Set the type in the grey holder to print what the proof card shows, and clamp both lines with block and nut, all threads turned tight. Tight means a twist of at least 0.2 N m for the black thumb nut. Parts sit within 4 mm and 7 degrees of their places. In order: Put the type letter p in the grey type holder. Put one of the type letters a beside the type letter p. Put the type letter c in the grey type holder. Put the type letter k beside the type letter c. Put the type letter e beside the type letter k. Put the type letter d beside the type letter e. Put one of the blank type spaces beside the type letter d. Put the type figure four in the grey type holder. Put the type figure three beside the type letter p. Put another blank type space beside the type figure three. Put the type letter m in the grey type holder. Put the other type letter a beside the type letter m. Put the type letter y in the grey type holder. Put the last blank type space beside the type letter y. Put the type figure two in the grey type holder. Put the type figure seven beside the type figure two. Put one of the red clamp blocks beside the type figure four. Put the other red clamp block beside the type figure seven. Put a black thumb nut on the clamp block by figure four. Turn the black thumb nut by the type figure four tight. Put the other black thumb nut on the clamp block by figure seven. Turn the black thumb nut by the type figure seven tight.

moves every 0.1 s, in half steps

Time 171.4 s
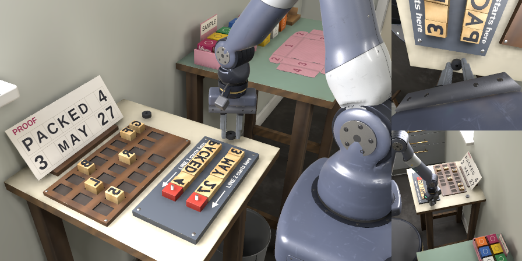C535 R521647450501600500400501507024e549517420

R490440481500492500500
R477454464500484500500
R461468445500476500500
R450482426498470500500
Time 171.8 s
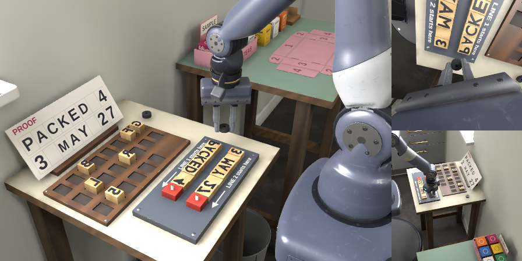C535 R514638441501600500400501493024e553512409

R446492419498468500500
R446498419500468502500
R446500419500468502500
R444500417498468502500
